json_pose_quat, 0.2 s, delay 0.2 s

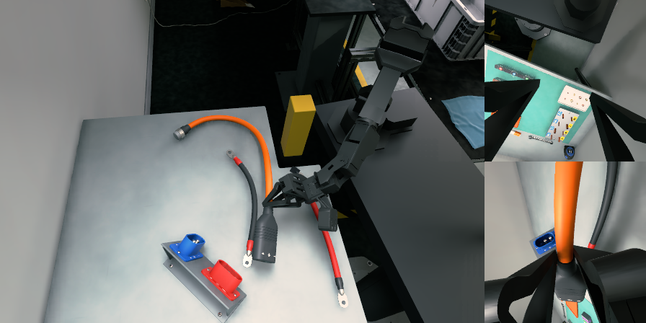R 488 -194 137, 77 -5 -64, -64 -9 -76, 21. L 301 471 300, 0 1 -100, -3 100 1, 66. Camera 651 110 835, -16 -53 -84, -97 25 2
{"right": {"position": [0.488, -0.194, 0.137], "rotation": [0.271, -0.661, 0.619, -0.326], "gripper": 0.021}, "left": {"position": [0.301, 0.471, 0.300], "rotation": [0.000, -0.013, 1.000, 0.005], "gripper": 0.066}}

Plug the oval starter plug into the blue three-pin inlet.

{"right": {"position": [0.509, -0.213, 0.150], "rotation": [0.263, -0.620, 0.566, -0.476], "gripper": 0.011}, "left": {"position": [0.301, 0.470, 0.300]}}
